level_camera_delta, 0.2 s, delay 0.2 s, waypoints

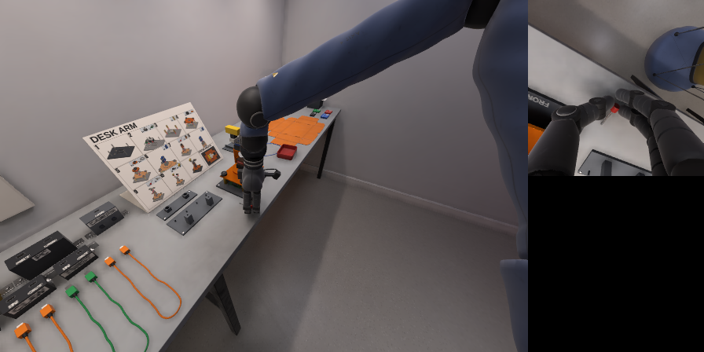R -40 480 435, -4 100 -2, -7 -2 -100, 3, tips 0 -14 177, 15 8 177, -15 14 178. Base. Head 3 38. Camera 1283, 0 62 78, 100 0 0

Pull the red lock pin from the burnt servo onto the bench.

R500501500500500500502t500498500i500502500m500502500 B500500499 E498500
